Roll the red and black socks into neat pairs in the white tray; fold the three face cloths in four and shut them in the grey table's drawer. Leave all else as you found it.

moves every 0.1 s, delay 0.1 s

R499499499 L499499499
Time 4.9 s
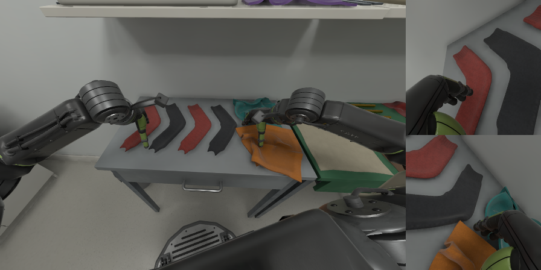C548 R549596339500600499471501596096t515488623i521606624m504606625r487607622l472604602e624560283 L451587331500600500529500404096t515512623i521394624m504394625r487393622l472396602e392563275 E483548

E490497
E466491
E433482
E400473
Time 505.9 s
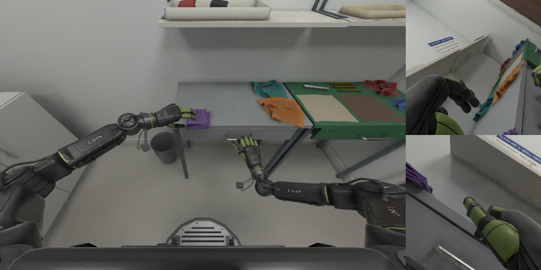C550 R548644352479550584488413548000t564596580i523581605m504584611r487579605l468569591e612593273 L484603356562564545431572491055t515488624i524418625m507418625r490460566l479461559e391590275 E500550

R499505510 L497503502495490491500i500498500m500498500
R499505510503500500500 L499502500495488494500
R499504511503500501500 L500502500496486495500t500501500
R499504511503499501500 L500502500496485496500
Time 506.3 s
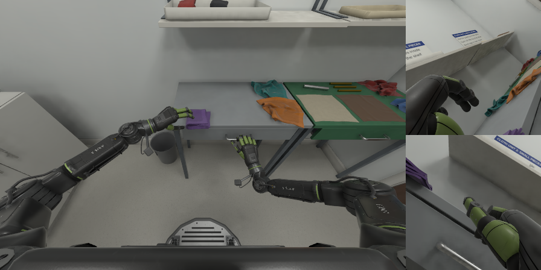C550 R548646356478545586488411544000t564596580i523581605m504584611r487579605l468569591e608596276 L483604357562560550444579476058t515489624i524417625m507416625r490460566l479461559e390594271 E500550

R499504511503499501500 L501502500497485497500t500502500i500498500m500499500
R500504511 L503502500497485498500
R499504510502500500500e489503509 L505503500497485499500m500498500
R500504511502500500500 L505503500497485500500
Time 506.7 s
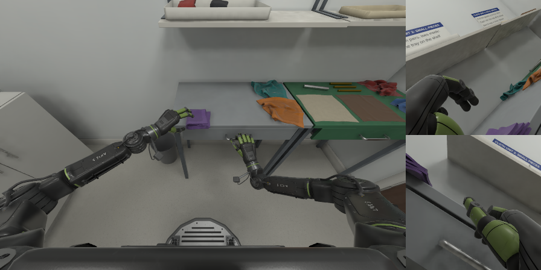C549 R547649362476541588489409540000t564596580i523581605m504584611r487579605l468569591e604598279 L484606358551561561455579458061t515491624i524415625m507415625r490460566l479461559e389592272 E500550

R500504511 L506504500496485500500t500501500i500499500
R500503511 L508503499496485501500
R500502510 L508503499496485501500t500502500
L508503500495485501500e516505515
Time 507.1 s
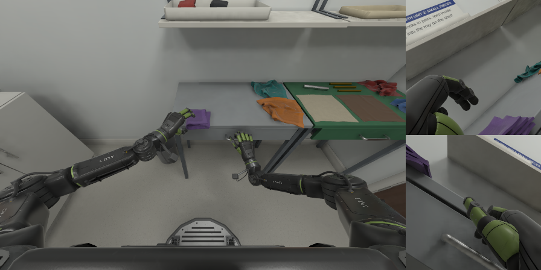C550 R547651367476541588489409539000t564596580i523581605m504584611r487579605l468569591e600599281 L486608358538564566464577447063t515492624i524414625m507414625r490460566l479461559e393592276 E500550

R500499501 L509504500495485501500i500499500m500499500e519507516
L509503500495485501500
L509503500495485501500
L509503500495485501500
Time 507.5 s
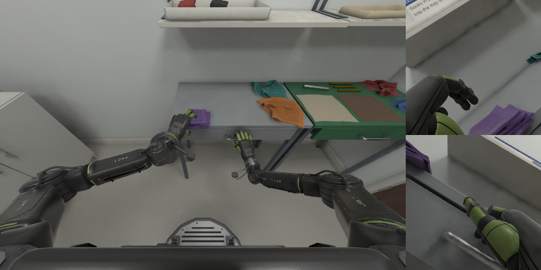C550 R547651367476541588489409539000t564596580i523581605m504584611r487579605l468569591e600599281 L489610358523570568477571434065t515493624i524413625m507414625r490460566l479461559e402596283 E500550

L508503500495486501500
L505502499496491500500
hold
R499499499
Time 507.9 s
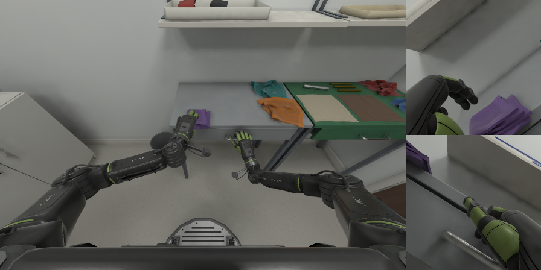C550 R547651367476541588489409539000t564596580i523581605m504584611r487579605l468569591e600599281 L492612358511575566488567426065t515493624i524413625m507413625r490460566l479461559e409600285 E500550

hold
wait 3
L500498500
hold
L500499499
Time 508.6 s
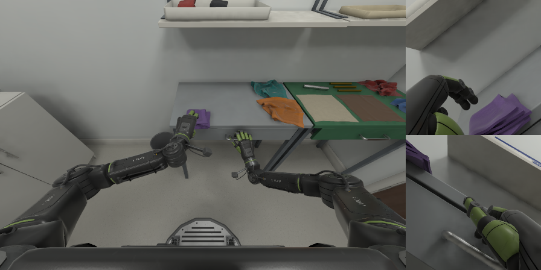C550 R547651367476541588489409539000t564596580i523581605m504584611r487579605l468569591e600599281 L492612359511574566488567427065t515493624i524413625m507413625r490460566l479461559e409600285 E500550

hold
hold
R500500502500498500500
R500502504500496500500
R499502504500496500500
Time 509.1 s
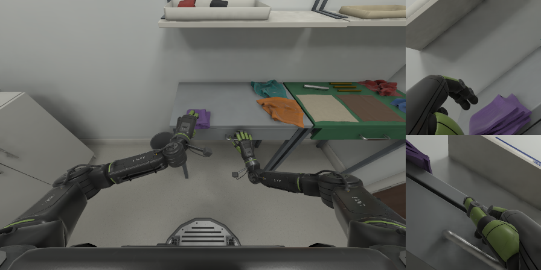C550 R547652369474541587488409539000t564596580i523581605m504584611r487579605l468569591e599599282 L492612358511574566488567427065t515493624i524413625m507413625r490460566l479461559e409600285 E500550

R499503502
R499503500500499500500
R499503499
R500503499
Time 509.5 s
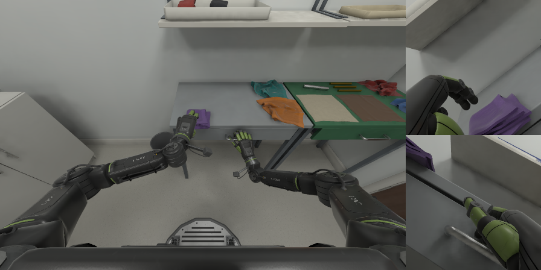C550 R547653369471541587487409539000t564596580i523581605m504584611r487579605l468569591e598600283 L492612358511574566488567427065t515493624i524413625m507413625r490460566l479461559e409600285 E500550

R500504499
R500504499
R499503499
R500503500
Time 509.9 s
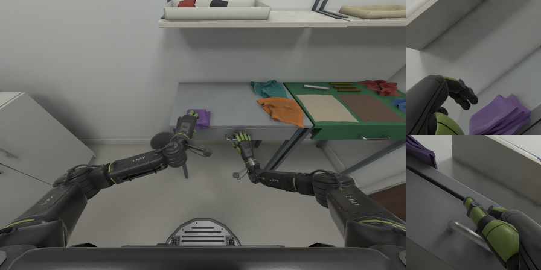C550 R547655369472541587487409539000t564596580i523581605m504584611r487579605l468569591e596601282 L492612358511574566488567427065t515493624i524413625m507413625r490460566l479461559e409600285 E500550

R500504500
R499504499
R500504499
R500502499
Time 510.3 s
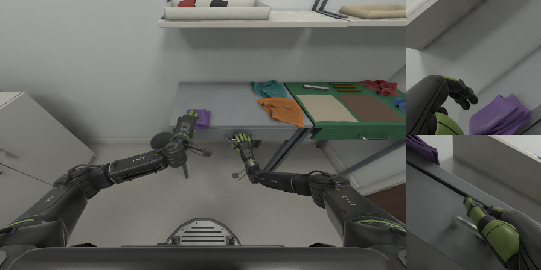C550 R547657369472541587487409539000t564596580i523581605m504584611r487579605l468569591e594602283 L492612358511574566488567427065t515493624i524413625m507413625r490460566l479461559e409600285 E500550

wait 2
R499499499
R499500498
R500500497
R500500497i500499500
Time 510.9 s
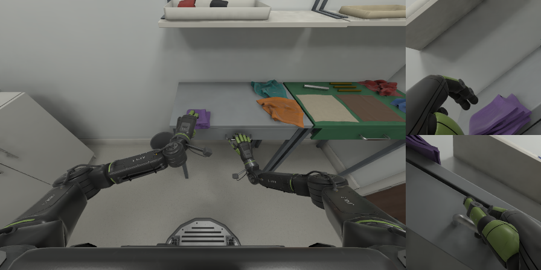C550 R547658369472541587487409539000t564596580i523581605m504584611r487579605l468569591e594603282 L492612358511574566488567427065t515493624i524413625m507413625r490460566l479461559e409600285 E500550

R500499496
R500499494
R500499492
R499499490i500497499
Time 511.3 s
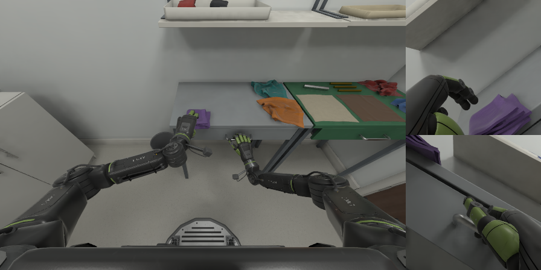C550 R547658368472541587487409539000t564596580i523582606m504584611r487579605l468569591e595603282 L492612358511574566488567427065t515493624i524413625m507413625r490460566l479461559e409600285 E500550

R499499488i500497498l501499499
R500499486i500496498 L500498498
R500499485
R500499484i500496497l501498499
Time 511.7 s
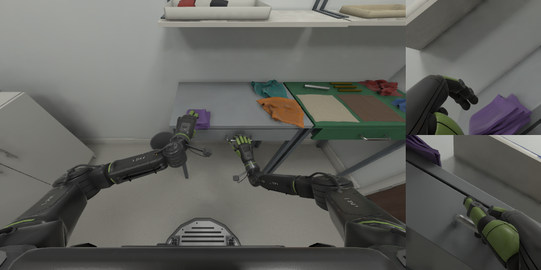C550 R547658365471542586487409540000t564596580i523582606m504584611r487579605l468569591e597602280 L492612358511574566488567427065t515493624i524413625m507413625r490460566l479461559e409600285 E500550

R499499484502500500500
R500500484i501495497
R500500483
R500500481
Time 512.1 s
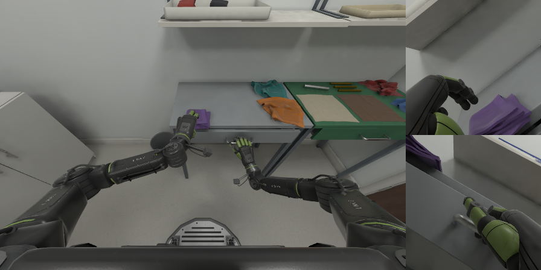C550 R547658361471542586487409540000t564596580i523581605m504584611r487579605l469569591e599602278 L492612358511574566488567427065t515493624i524413625m507413625r490460566l479461559e409600285 E500550

R499500480
R499500479i500495497l500499499
R499500478
R499500477
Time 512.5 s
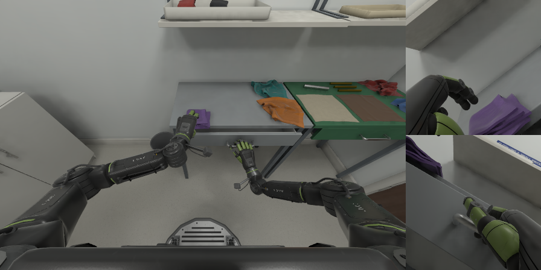C550 R547658355472542586487409540000t564596580i523581605m504584611r487579605l469568591e602602275 L492612358511574566488567427065t515493624i524413625m507413625r490460566l479461559e409600285 E500550

R500500477e505500494
R500500476
R500500475
R500500474l499500500
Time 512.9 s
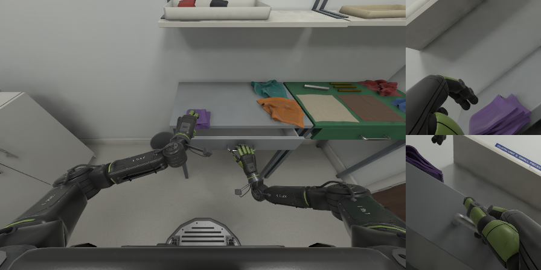C550 R547658347472542586488409540000t564596580i523581605m504584611r487579605l469568591e604602273 L492612358511574566488567427065t515493624i524413625m507413625r490460566l479461559e410600285 E500550

R499500473
R499500472i499495497
R500500471
R500500472l501500500
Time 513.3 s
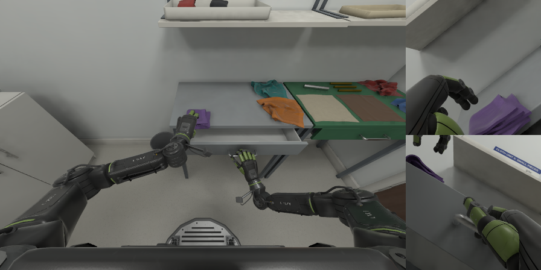C550 R547658339472542586487409540000t564596580i523581605m504584611r487579605l467569591e607602269 L492612358511574566488567427065t515493624i524413625m507413625r490460566l479461559e409600285 E500550

R500500480
Ri501495497
hold
Rl500499500
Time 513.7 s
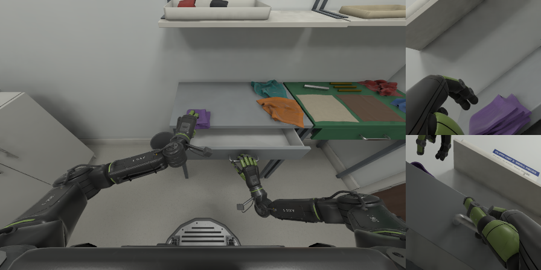C550 R547658335472541586487409539000t564596580i523581604m504584611r487579605l468569591e608602268 L492612358511574566488567427065t515493624i524413625m507413625r490460566l479461559e409600285 E500550

R500500493i500495498
R500500488
R500500482
R500500480
R500500480
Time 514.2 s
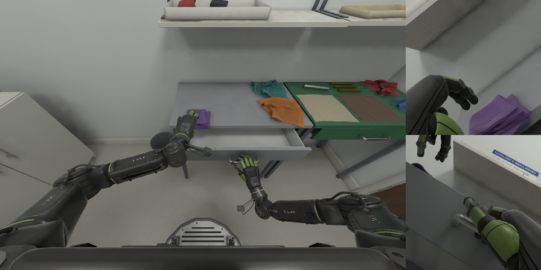C550 R547658331472542586487409540000t564596580i523581605m504584611r487579605l468568591e609602266 L492612358511574566488567427065t515493624i524413625m507413625r490460566l479461559e410600285 E500550

R500500481
R500500481i501494497e501501497
R500500482
R500500483
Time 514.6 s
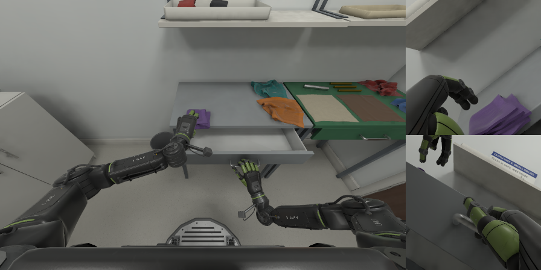C550 R547658326472541586488409540000t564596580i523580605m504584611r487579605l468568591e610602265 L492612358511574566488567427065t515493624i524413625m507413625r490460566l479461559e410600285 E500550

R500500484l501500500
R500500484
R499500484
R499501485
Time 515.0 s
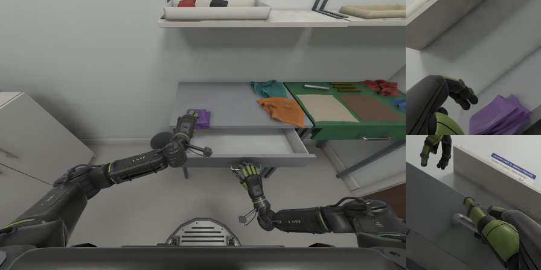C550 R547658322472541587488409540000t564596580i524580605m504584611r487579605l469569591e611602263 L492612358511574566488567427065t515493624i524413625m507413625r490460566l479461559e410600285 E500550

R499501486i499495497
R500500486
R500500486l500499500
R500500487i500495498
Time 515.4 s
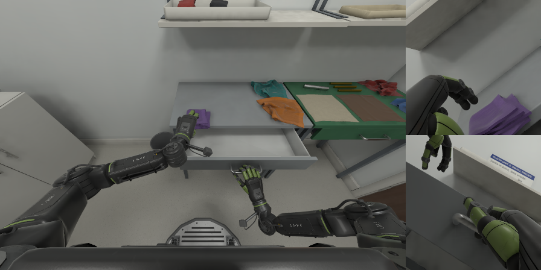C550 R547658319472541586488409540000t564596580i523580605m504584611r487579605l469569591e611602262 L492612358511574566488567427065t515493624i524413625m507413625r490460566l479461559e410600285 E500550

R500500487
R500500488l500500499
hold
Rl499500499
